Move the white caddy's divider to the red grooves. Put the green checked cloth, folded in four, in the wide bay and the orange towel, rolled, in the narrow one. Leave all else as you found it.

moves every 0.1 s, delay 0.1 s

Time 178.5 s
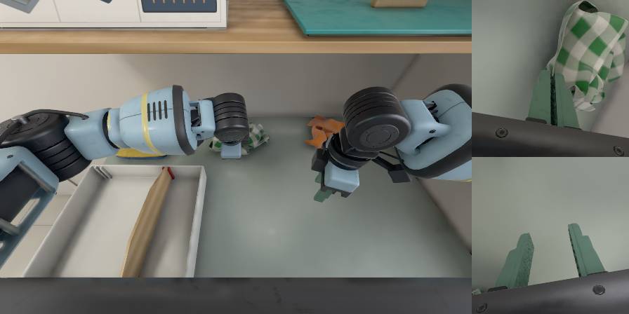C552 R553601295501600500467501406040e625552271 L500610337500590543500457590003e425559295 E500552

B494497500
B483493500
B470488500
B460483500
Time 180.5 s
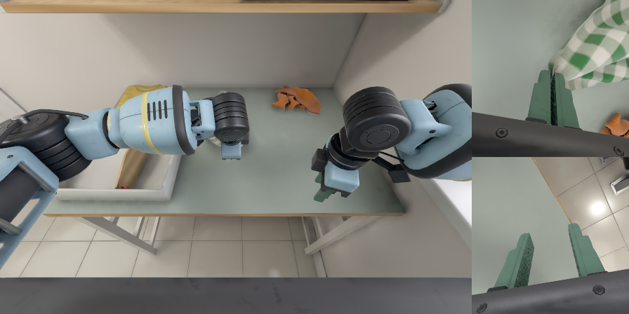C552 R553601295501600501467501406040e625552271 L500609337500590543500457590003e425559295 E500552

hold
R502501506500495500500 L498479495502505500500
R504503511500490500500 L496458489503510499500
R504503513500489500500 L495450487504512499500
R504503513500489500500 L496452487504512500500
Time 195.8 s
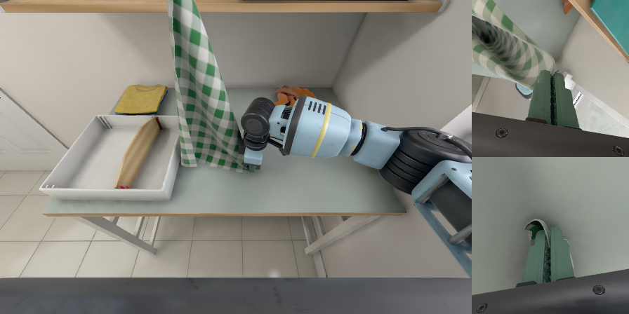C552 R516627329499600500479500402004e584566292 L476506353560577522572436526003e419516289 E500552

hold
hold
hold
hold
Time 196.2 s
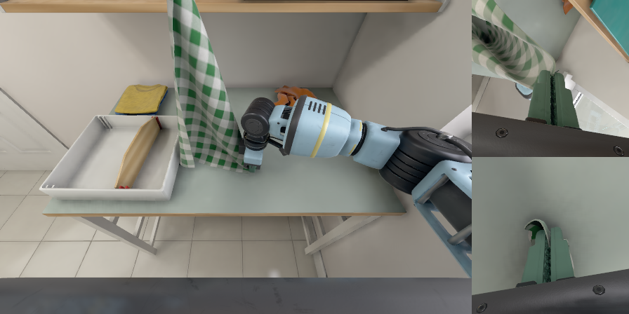C552 R516627329499600500479500402004e584566292 L476506353560577522572436526003e419516289 E500552

hold
hold
hold
hold
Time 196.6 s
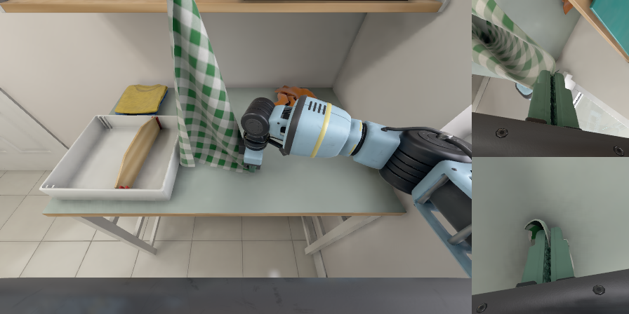C552 R516627329499600500479500402004e584566292 L476506353560577522572436526003e419516289 E500552

hold
hold
R510485495503499499500 L494507492499493501500
R520466491506498499500 L489514484498485502500e466516494
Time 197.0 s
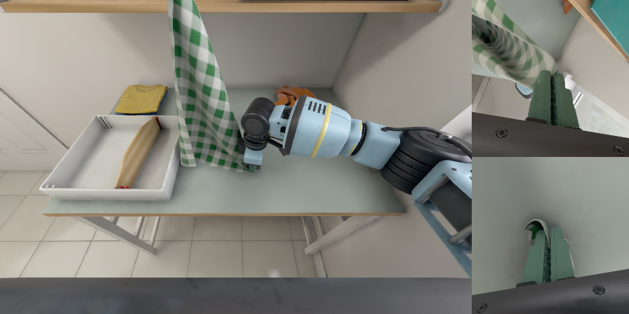C552 R516627329499600500479500402004e584566292 L476506353560577522572436526003e419516289 E500552

R524456491507497499495 L487517480498482501500e462516491
R524455491507497499500 L487517478498482501500e465513489
R524455492507497499500 L487518480497482502500
R524456492507497499500 L487517480497483502500
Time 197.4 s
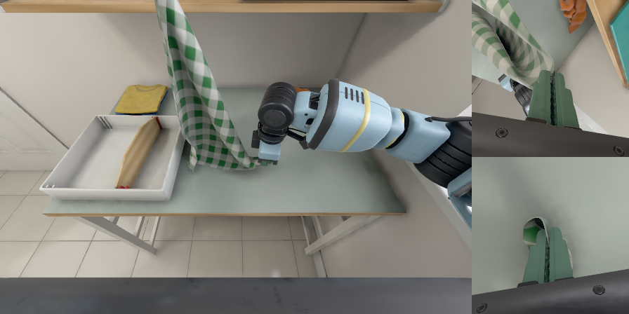C552 R526610325501599511483511402002e597558290 L471513345552579534565438545003e404523286 E500552

R524457492507497499500 L487519480497483501500
R523456492507497499500 L487517480498482501500
R523455491507497499500 L486517479497482502500
R524455491507497499500e523476486 L486517479497483502500
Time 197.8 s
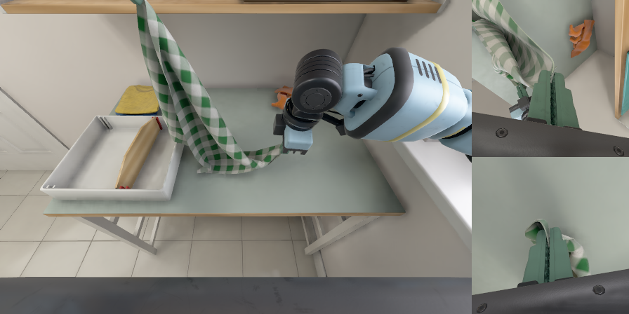C552 R536592321501598522488522403002e608549285 L466521336540581544551441563003e394527281 E500552

R524456492507497499500e522477485 L487517480497483501500
R523456492507498499500e521479484 L487518479497482502500
R523456492507498499500e519479483 L487517479497482502500
R523456492507497499500 L486516479498483502500
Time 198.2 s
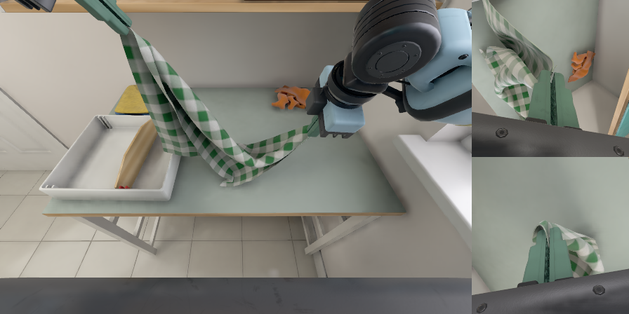C552 R548569316501594534493534406002e620536276 L459530325523584550531446578003e387527276 E500552

R523456491507497499500 L486517478498483502500e488495488
R523456491508497499500 L487518478497483501500e489489486
R524456491508497499500e517477476 L486517478497482501500e491488486
R522459492507497499500e515479476 L487516479497483502500e492488488
